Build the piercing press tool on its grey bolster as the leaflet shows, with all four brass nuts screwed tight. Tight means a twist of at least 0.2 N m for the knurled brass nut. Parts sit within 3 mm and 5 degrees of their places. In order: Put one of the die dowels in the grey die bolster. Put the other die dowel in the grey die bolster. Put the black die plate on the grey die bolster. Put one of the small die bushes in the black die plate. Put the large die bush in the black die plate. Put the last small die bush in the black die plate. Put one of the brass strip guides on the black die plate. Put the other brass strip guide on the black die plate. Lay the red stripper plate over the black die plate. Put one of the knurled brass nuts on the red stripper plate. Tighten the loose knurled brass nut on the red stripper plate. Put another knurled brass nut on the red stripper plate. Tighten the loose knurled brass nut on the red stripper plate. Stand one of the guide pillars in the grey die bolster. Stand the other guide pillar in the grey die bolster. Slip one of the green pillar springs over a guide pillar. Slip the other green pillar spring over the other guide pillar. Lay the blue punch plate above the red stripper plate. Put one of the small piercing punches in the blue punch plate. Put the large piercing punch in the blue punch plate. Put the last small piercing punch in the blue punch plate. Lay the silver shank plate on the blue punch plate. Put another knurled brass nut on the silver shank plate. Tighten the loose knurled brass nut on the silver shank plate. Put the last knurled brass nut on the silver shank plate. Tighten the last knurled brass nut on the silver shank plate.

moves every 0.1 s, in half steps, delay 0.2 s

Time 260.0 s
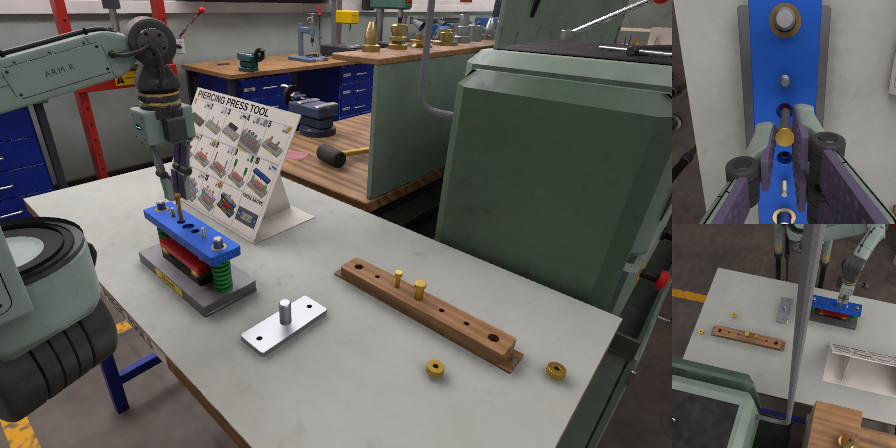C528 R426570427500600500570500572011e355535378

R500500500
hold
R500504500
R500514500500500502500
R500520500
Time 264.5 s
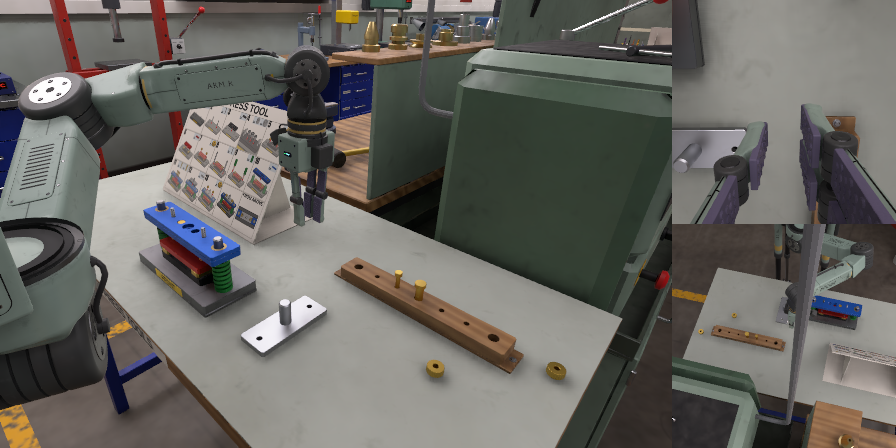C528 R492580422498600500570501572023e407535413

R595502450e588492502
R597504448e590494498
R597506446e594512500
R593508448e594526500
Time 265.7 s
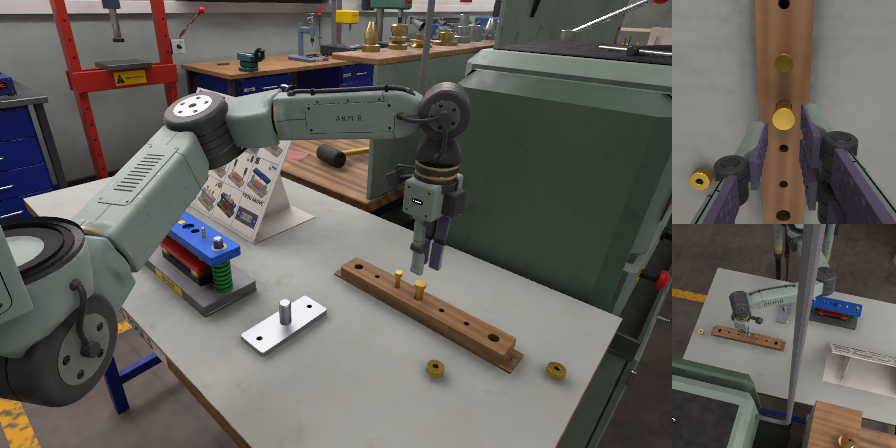C528 R536589399500600500569500572023e447540413

R500520500
R500536500
R500540500e498516506
R500536500e498510504
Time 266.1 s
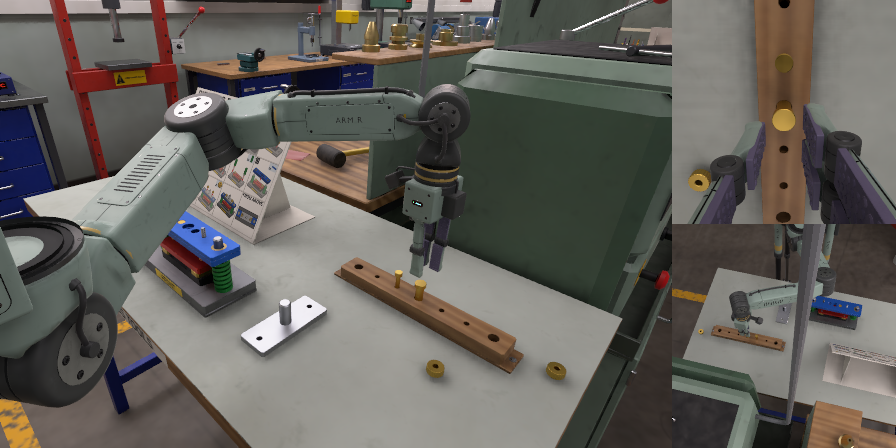C528 R536592399500600500569500572033e447543414

R500520500
R500506500
hold
hold
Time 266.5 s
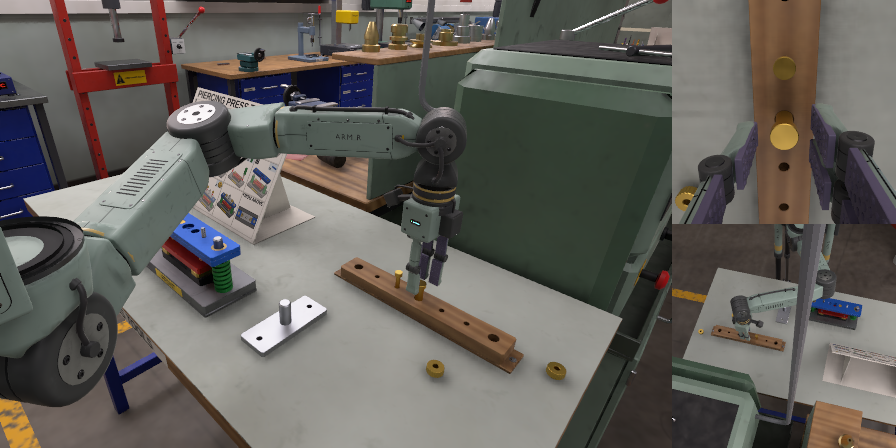C528 R536598399500600500569500572037e447544415

R500500500500500500464
hold
hold
hold
hold
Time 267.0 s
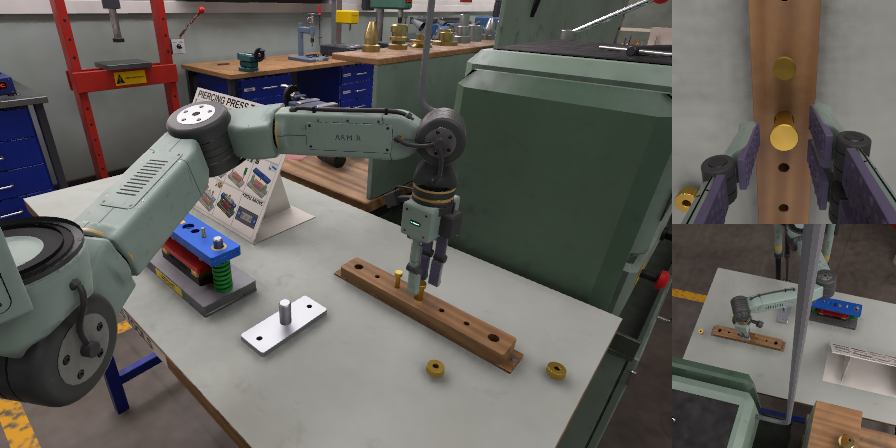C528 R536598399500600500569500572027e447544415

hold
R500494500
R500470500
R496444500
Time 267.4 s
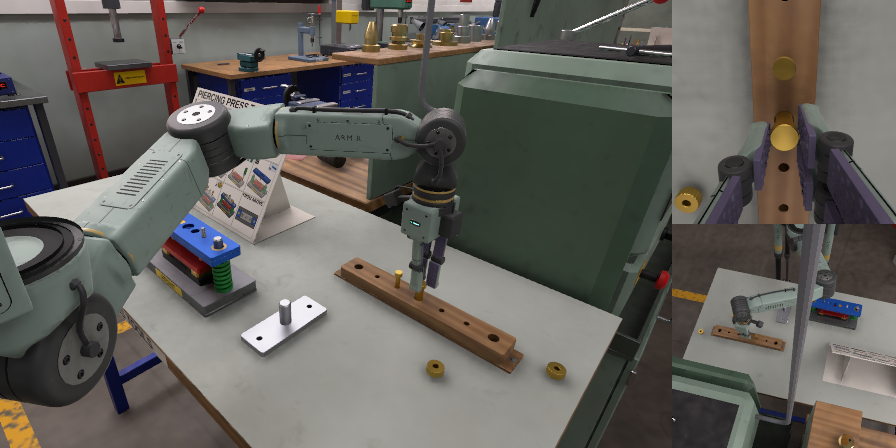C528 R536598399500600500569500572018e447544414

R484424502e486464490
R466420509500498500500e470458491
R436438516500494500500e440468499
R412468520500494500500e416488510
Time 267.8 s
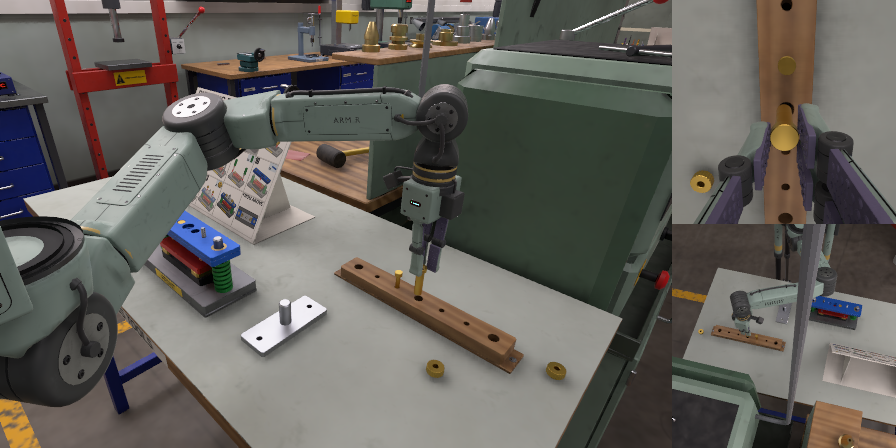C528 R533585399500600500569500572018e444537413

R401480524500494502500e406496510
R401482524498492502500e406494502
R401484522498492502500e404496498
R401484522500494502500e406502494
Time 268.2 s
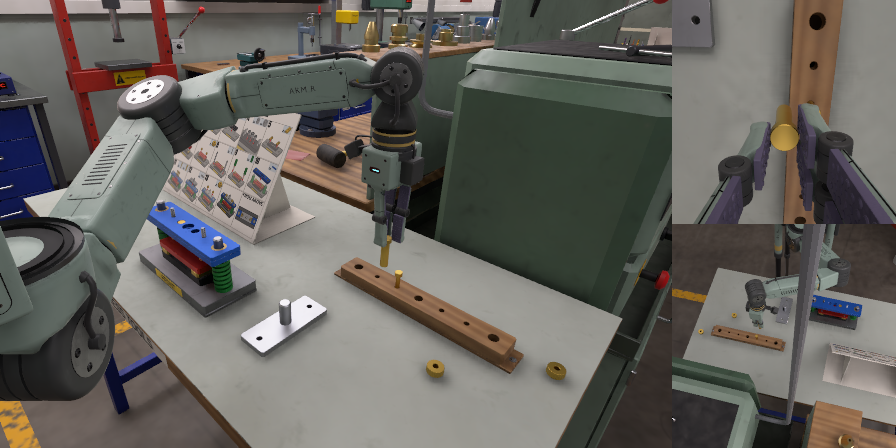C528 R514577404501600501566499575018e423535414

R399482524500492502500e404504488
R399482524498492502500e406506482
R401484524498494502500e409508478
R399484524500492502500e411512474
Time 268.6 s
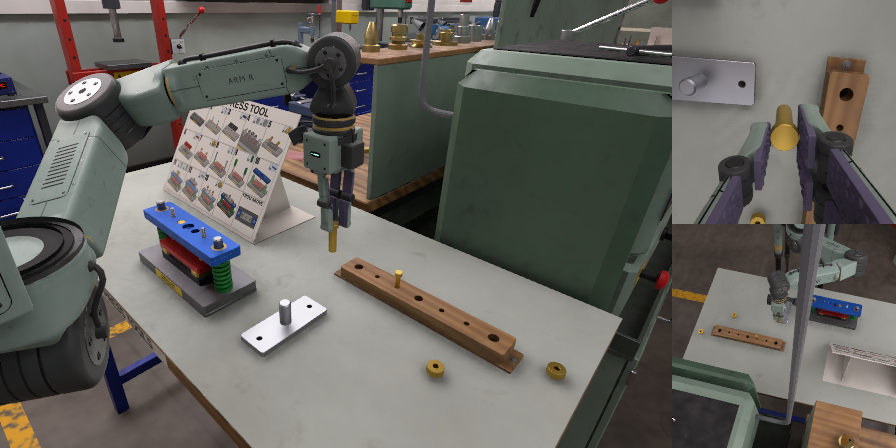C528 R492573409501600501561499579018e402535412

R401482522500492502500e415514472
R399482522498492502500e417516468
R399482524498494502500e415498452
R399484524500494502500e416486438
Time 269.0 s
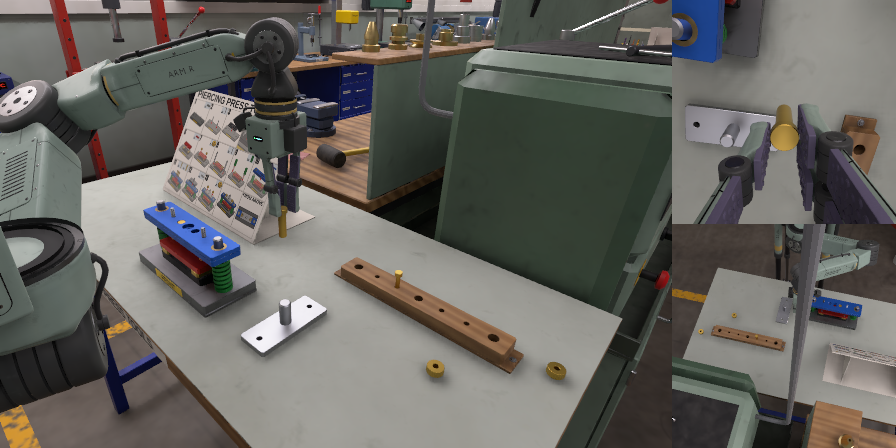C528 R470569414501600501557499582018e383538405

R399482524500492502500e425492440
R399482524500492500500e430486432
R403488524500492500500e438492435
R410498520500494502500e449508449
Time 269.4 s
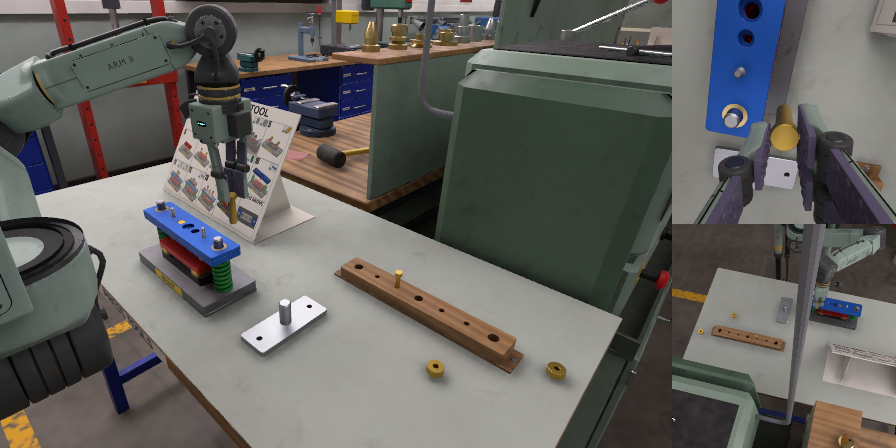C528 R448565419500600500552500585018e366536391

R438518515500496502500e463506461
R470534509e477496469
R490526502e490492480
R498508500e496496492
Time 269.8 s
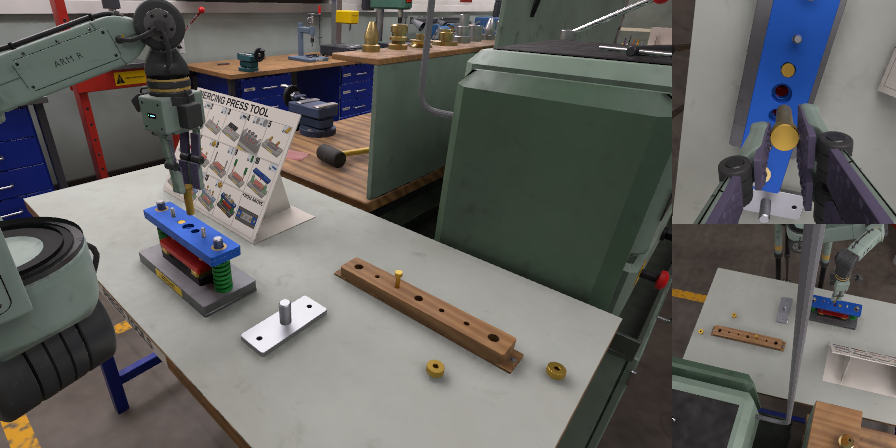C528 R432567423500600500548500587018e357537382

hold
R500500500
R500502500
R500510500
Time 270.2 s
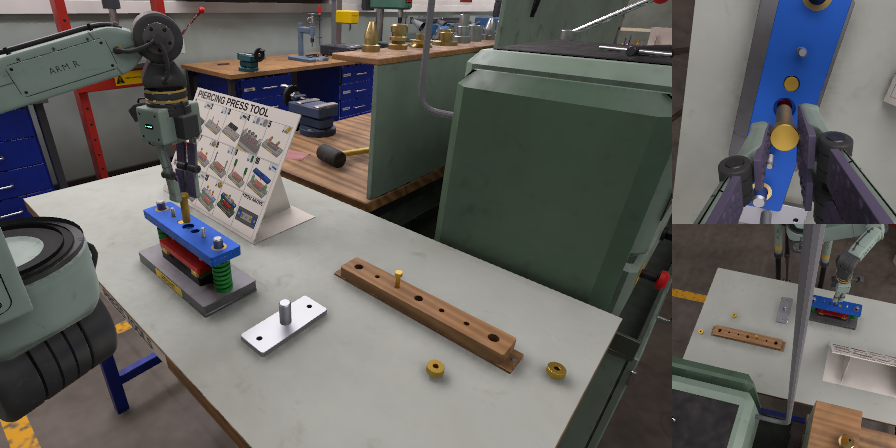C528 R431569423500600500549500587018e356536381

R500518500
R500518500500500498500
R500516500
R500512500
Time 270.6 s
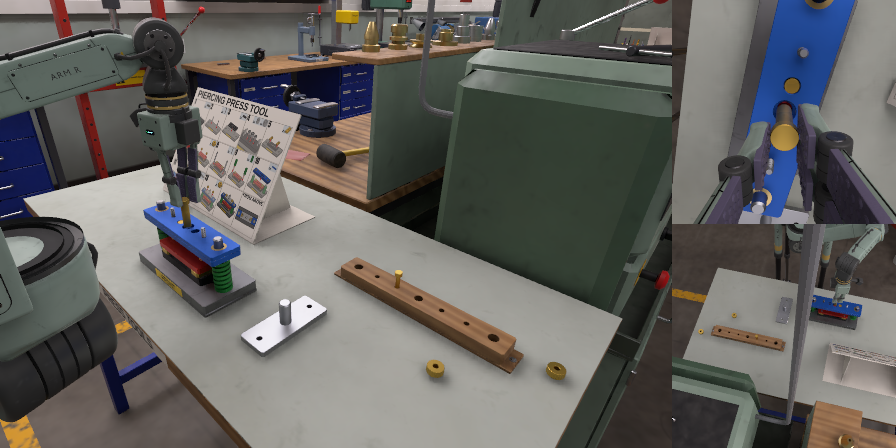C528 R431572423500600500549500587018e356538381

R500508500
R500506500
R500502500
hold
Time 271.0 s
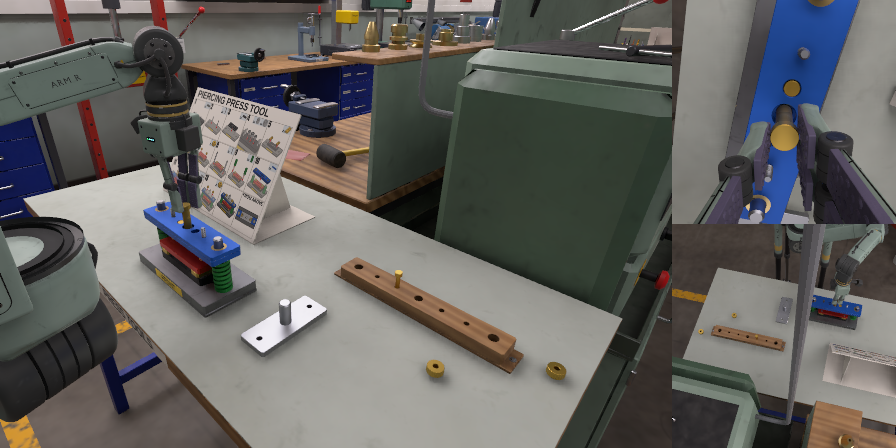C528 R431575423501600500549500587018e355540381

hold
R500514500e498502498
R500530500e494510498
R500534500e494514500
R500528500e494514500
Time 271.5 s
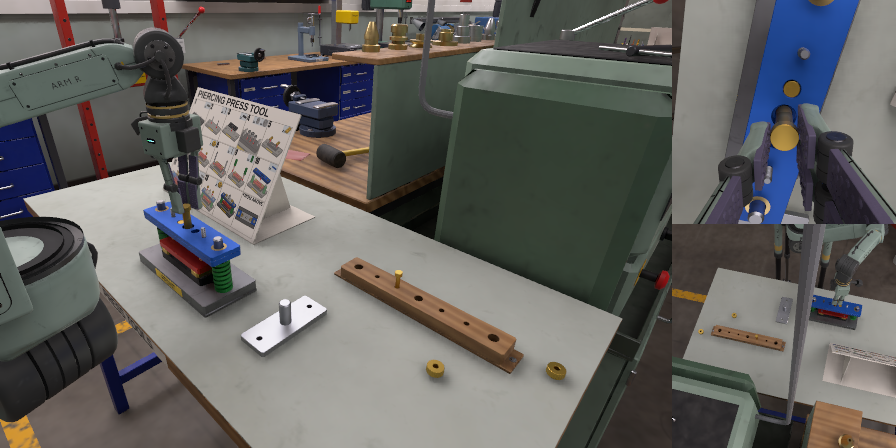C528 R431577423500600500549500587018e354541381

R500522500e496510500
R500518500
hold
R500502500
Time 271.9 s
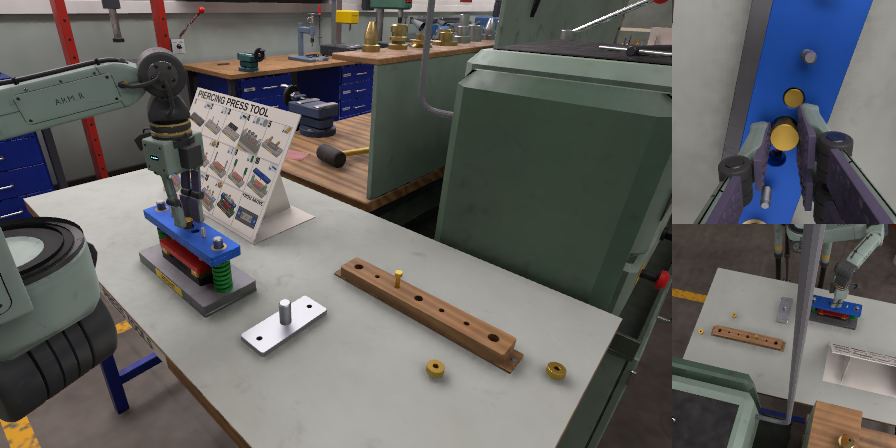C528 R431583423500600500549500587018e354543381

hold
hold
R500502500500500500510
hold
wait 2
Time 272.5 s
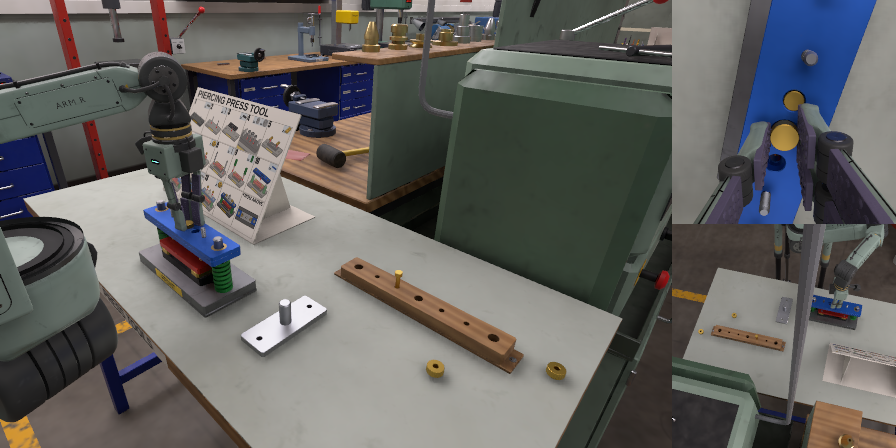C528 R431584423500600500548500587019e354543381

hold
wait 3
R500502500500500500490
R500502500500500500490
R500502500500500500490
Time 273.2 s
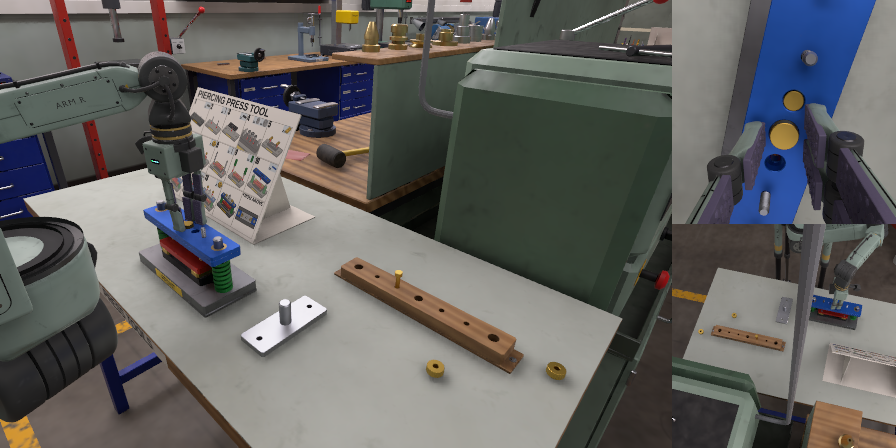C528 R431583423500600500548499587028e354543381

R500502500500500498477
hold
R500502500500500500500
hold
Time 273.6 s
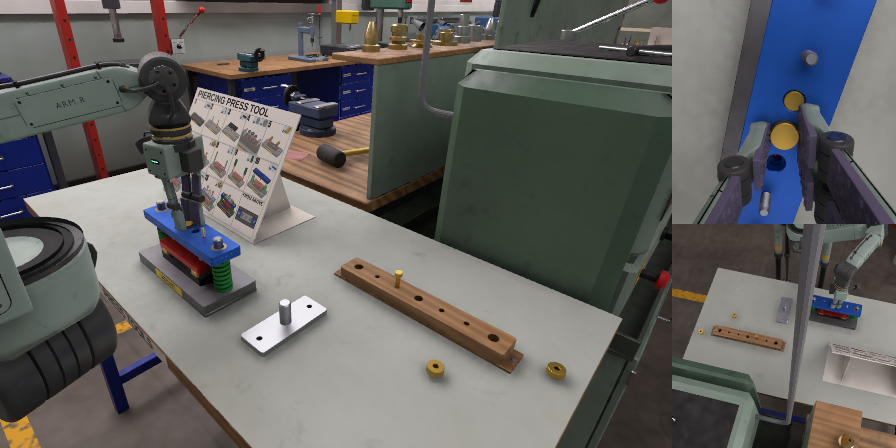C528 R431584423501600500548499587019e353544381

hold
hold
hold
R500482500
R500464500
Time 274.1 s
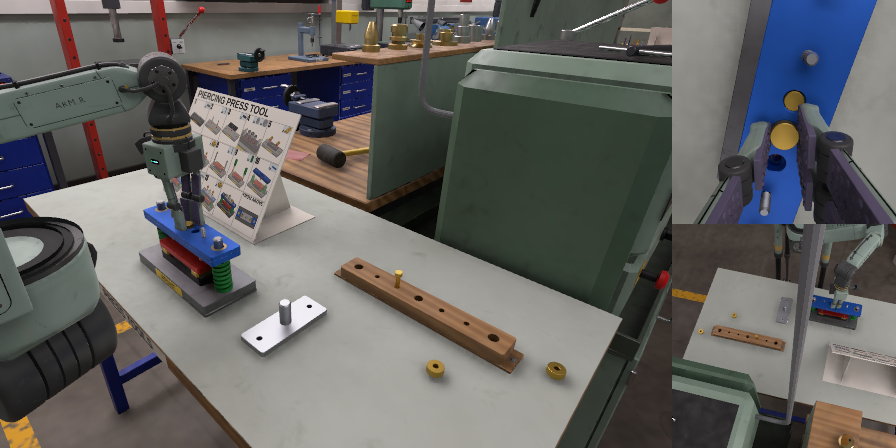C528 R431584423501600500548499587018e353543381

R500454500e510474498
R500454500e512472498
R500456500e512476500
R500460500
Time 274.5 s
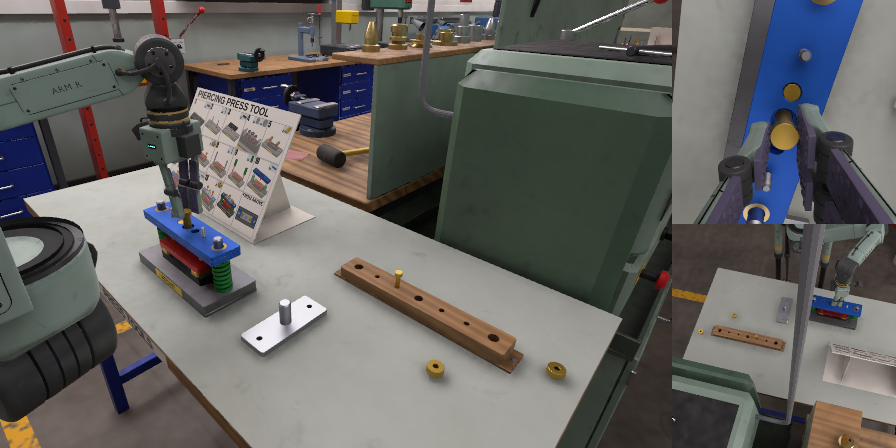C528 R431575423501600500548499588018e355539381

R500476500500500502500
hold
R500500500
hold
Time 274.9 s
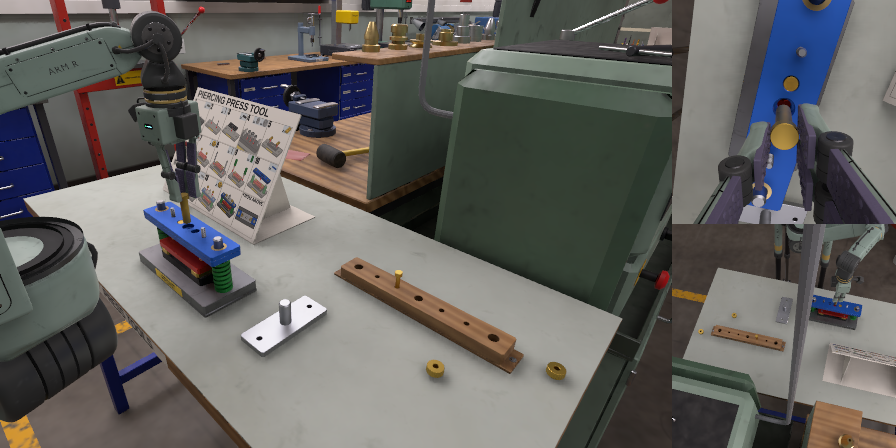C528 R431569423500600500548500587018e356536381

R500500500
R500508500
R502518498502500500500
R500520498
R500516500502500500500
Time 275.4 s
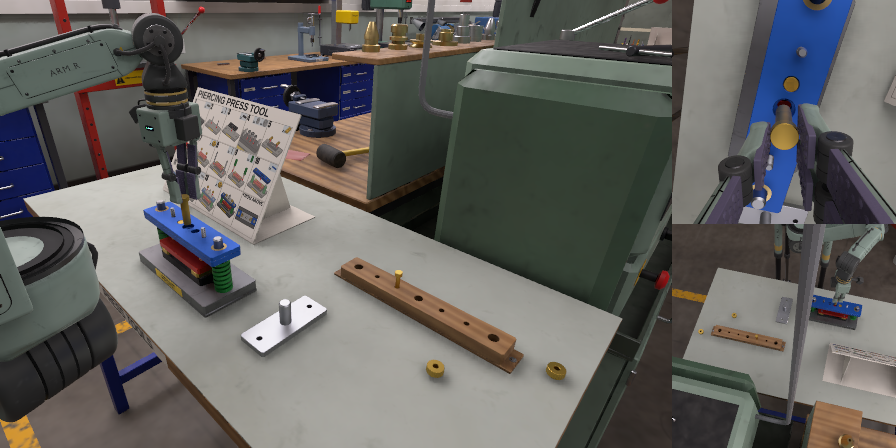C528 R431571423500600501548500587018e356537381

R500512500
R500510500
R500506500
hold
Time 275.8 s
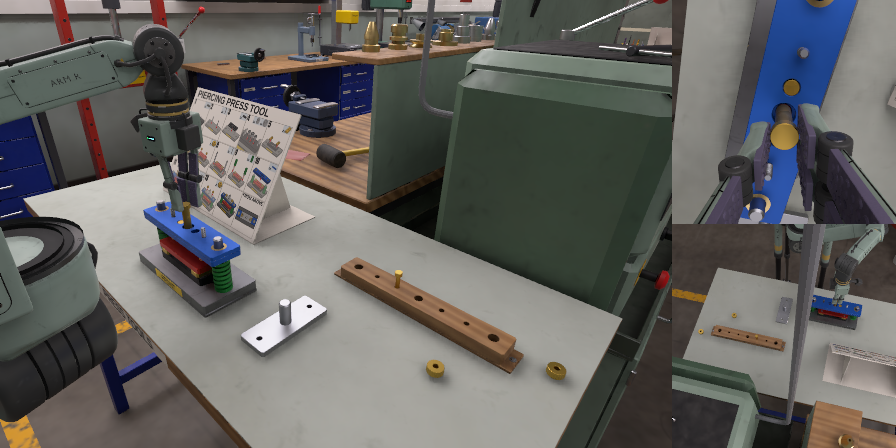C528 R431574423500600502549499587018e355539381

hold
R500516500e498502498
R500532502e498508500
R500536502498500502500e496512502
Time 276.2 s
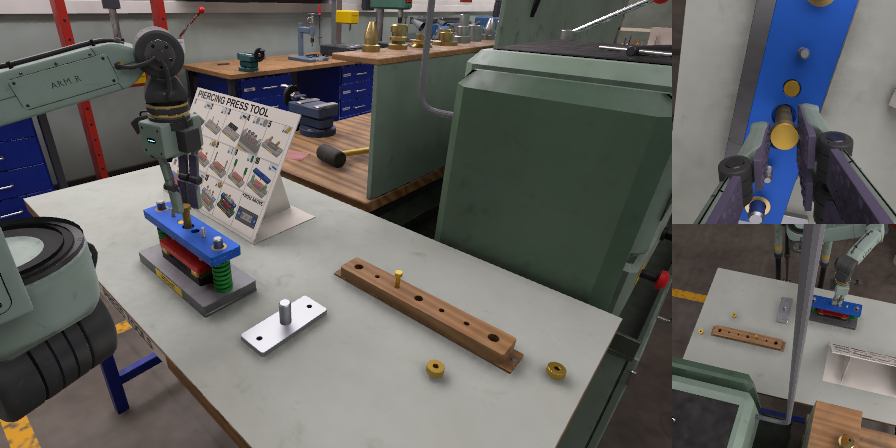C528 R431576423500600502548499587018e355539381

R500532502e498512504
R500518500
R500506500
hold
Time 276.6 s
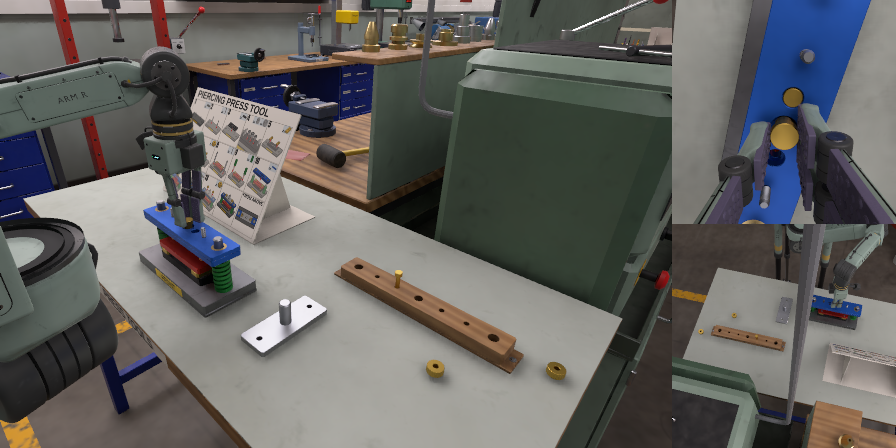C528 R431583423499600500548500587018e354542381

hold
R500504500
R500506502502500500500
R500504502
R500502500
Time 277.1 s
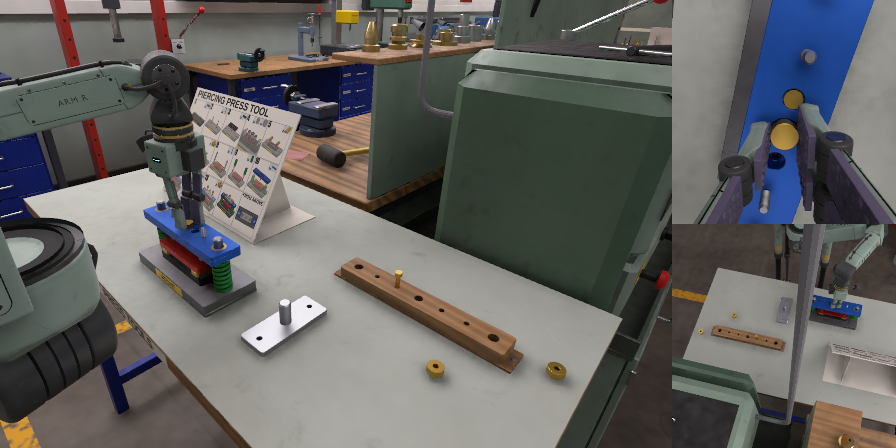C528 R431583423499600501548500587018e354542381

hold
hold
R500500500500500500510
hold
hold
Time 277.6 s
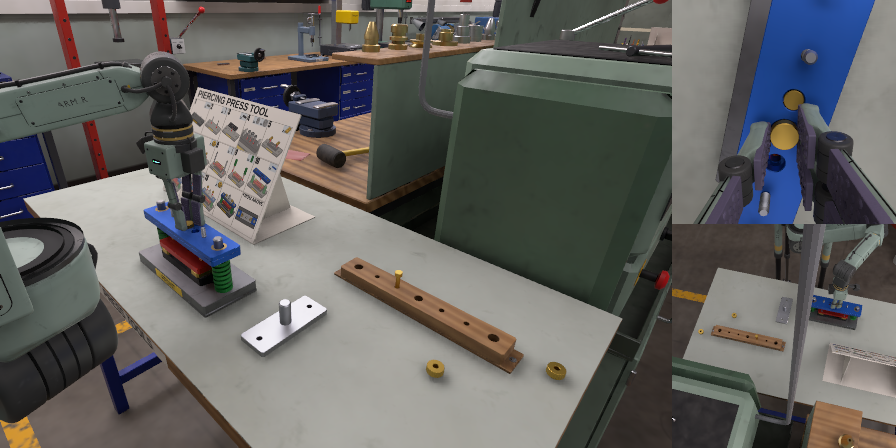C528 R431584423499600501548499588018e354542381

hold
hold
hold
R504472500
R514446498
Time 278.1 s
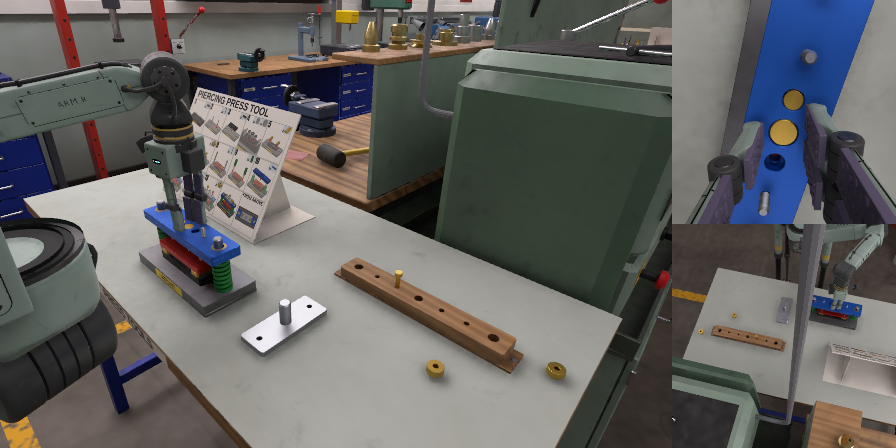C528 R431583423499600501548499588028e354542381

R550452491500496500500e537458521
R584476486500494500500e555458541
R604496484500492500500e568488566
R608506481500492500500e574498570
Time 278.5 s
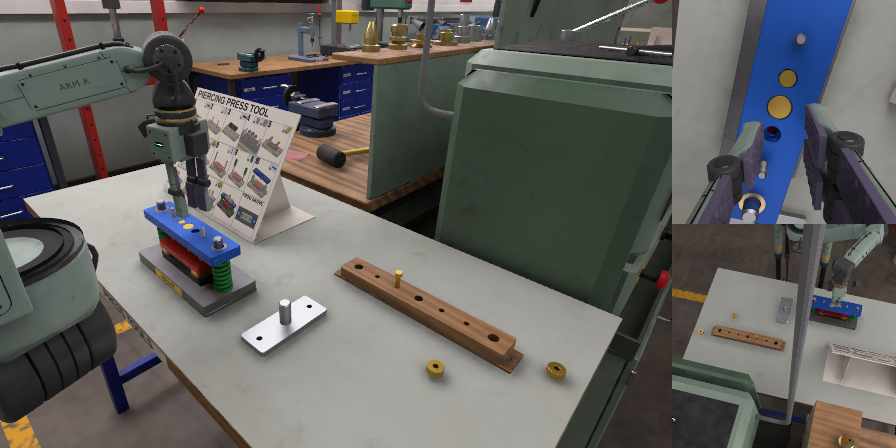C528 R439575422499600502547499588028e361535386

R608510481498492498500e577484556
R608510479500492498500e581474546
R606510481500490498500e585494552
R610510481500490498500e593510556
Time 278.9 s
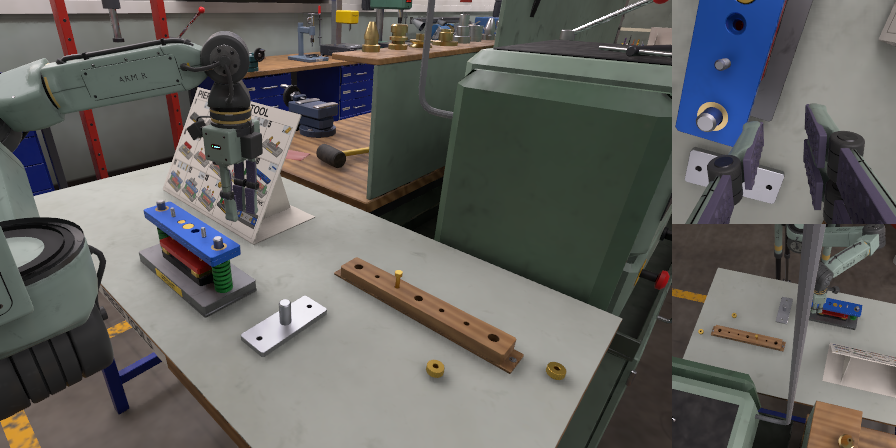C528 R462576418498600501541500591028e379532399

R606510481500492498500e595502544
R606510481500492498500e597508540
R608510481500492498500e603520540
R610512481500492498500
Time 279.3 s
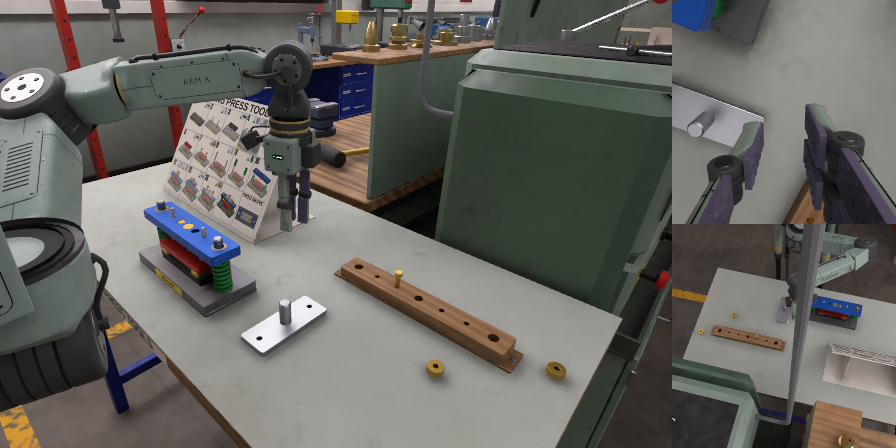C528 R486578414499600500535500594028e400533410

R608510481500490498500
R606510481502490498500e598494504
R602514484502492498500e594498498
R598522486500494496500e588506496
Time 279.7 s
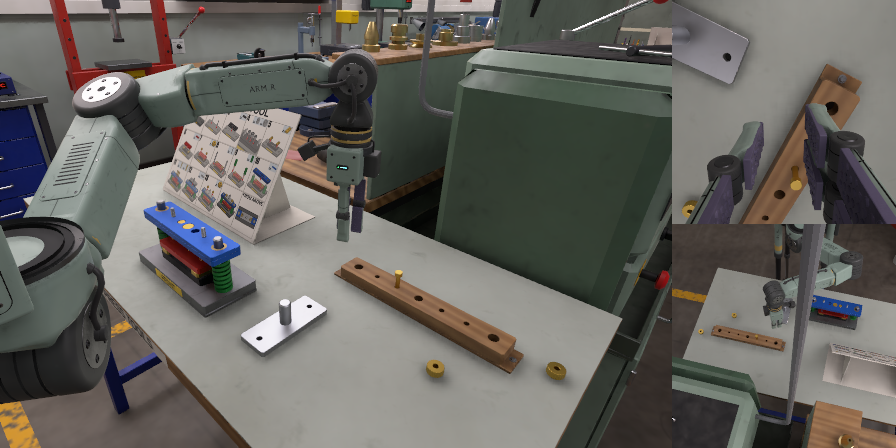C528 R509580409499600500529501596028e424534414

R566536490500496498500
R534544495
R510530500
hold
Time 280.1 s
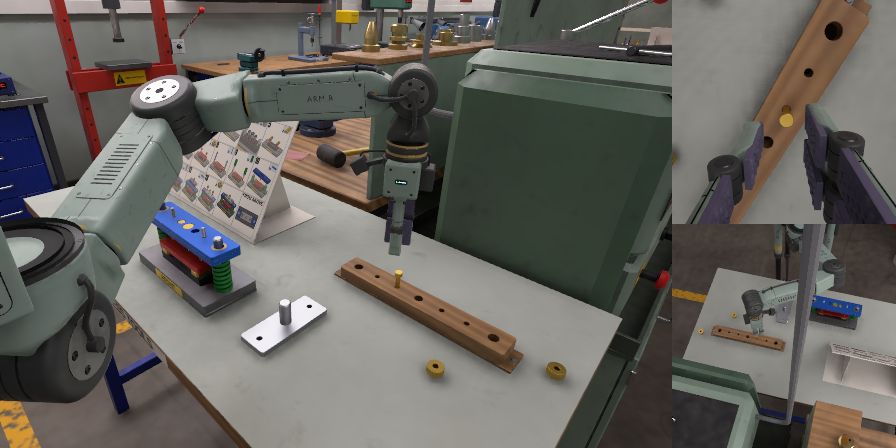C528 R527586406499600500525501597028e438537414

hold
hold
R500520502
R500538502
